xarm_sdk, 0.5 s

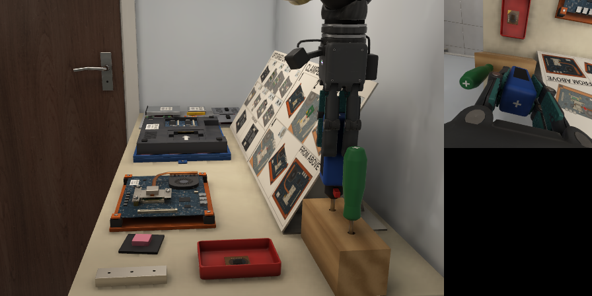R 887 25 187, 0 1 -100, -17 99 1, 42. Base. Camera 874 -703 365, -22 94 -26, 97 22 0
arm.set_servo_cartesian([886.8, 24.8, 186.7, 179.5, 0.1, -170.1])
arm.set_gripper_position(317)
base.move(0.0, 0.0, 0.0)

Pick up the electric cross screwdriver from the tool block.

arm.set_servo_cartesian([886.5, 24.6, 257.3, 179.8, -0.1, -168.4])
arm.set_gripper_position(274)
